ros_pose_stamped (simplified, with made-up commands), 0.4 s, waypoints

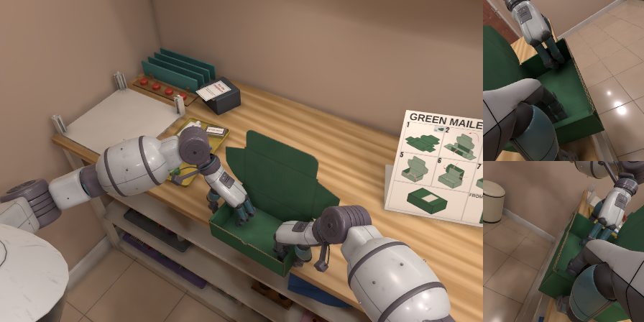R 657 -105 830, -1 -4 -100, 8 100 -4, 7, tips 22 48 151, 30 74 154, 6 76 153. L 690 127 827, -1 11 -99, -15 98 11, 58, tips 21 -19 153, 30 -97 154, 5 -98 155. Base. Camera 156 -317 1770, 56 40 -72, 55 -84 -4
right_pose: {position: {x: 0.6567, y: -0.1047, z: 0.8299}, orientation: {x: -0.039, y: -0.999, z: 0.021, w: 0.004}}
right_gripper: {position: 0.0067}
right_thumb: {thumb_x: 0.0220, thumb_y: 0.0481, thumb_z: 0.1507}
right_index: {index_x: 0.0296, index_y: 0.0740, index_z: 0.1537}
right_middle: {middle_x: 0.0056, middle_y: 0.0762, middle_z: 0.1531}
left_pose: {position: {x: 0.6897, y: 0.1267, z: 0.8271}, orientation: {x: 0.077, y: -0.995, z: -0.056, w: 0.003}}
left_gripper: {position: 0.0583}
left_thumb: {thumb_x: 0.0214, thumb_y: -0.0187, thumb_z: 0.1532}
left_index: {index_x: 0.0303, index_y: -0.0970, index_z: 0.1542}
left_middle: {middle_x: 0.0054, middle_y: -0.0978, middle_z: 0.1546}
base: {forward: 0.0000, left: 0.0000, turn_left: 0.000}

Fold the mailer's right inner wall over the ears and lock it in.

right_pose: {position: {x: 0.6582, y: -0.1023, z: 0.8283}, orientation: {x: -0.038, y: -0.999, z: 0.019, w: 0.005}}
right_gripper: {position: 0.0001}
right_thumb: {thumb_x: 0.0225, thumb_y: 0.0546, thumb_z: 0.1487}
right_index: {index_x: 0.0296, index_y: 0.0720, index_z: 0.1534}
right_middle: {middle_x: 0.0056, middle_y: 0.0762, middle_z: 0.1532}
left_pose: {position: {x: 0.6888, y: 0.1274, z: 0.8806}, orientation: {x: 0.078, y: -0.995, z: -0.068, w: 0.005}}
left_gripper: {position: 0.0346}
left_thumb: {thumb_x: 0.0225, thumb_y: -0.0378, thumb_z: 0.1500}
left_index: {index_x: 0.0300, index_y: -0.0855, index_z: 0.1526}
left_middle: {middle_x: 0.0059, middle_y: -0.0914, middle_z: 0.1529}
